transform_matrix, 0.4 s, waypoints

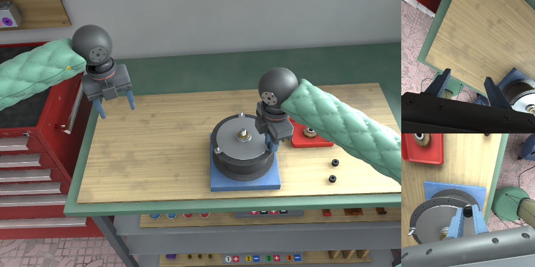R 626 -401 154, -1 0 -100, -98 -22 1, 18. L 740 -3 249, 0 0 -100, 23 -97 0, 70. Camera 57 -214 930, 64 0 -77, -10 -99 -8
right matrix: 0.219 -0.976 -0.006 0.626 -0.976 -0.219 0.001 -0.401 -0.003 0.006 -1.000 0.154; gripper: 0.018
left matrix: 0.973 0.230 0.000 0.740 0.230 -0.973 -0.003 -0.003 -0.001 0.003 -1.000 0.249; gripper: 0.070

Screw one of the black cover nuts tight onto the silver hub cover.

right matrix: 0.218 -0.976 -0.005 0.626 -0.976 -0.218 0.001 -0.401 -0.002 0.005 -1.000 0.155; gripper: 0.031
left matrix: 0.973 0.230 -0.001 0.740 0.230 -0.973 -0.004 -0.004 -0.001 0.004 -1.000 0.249
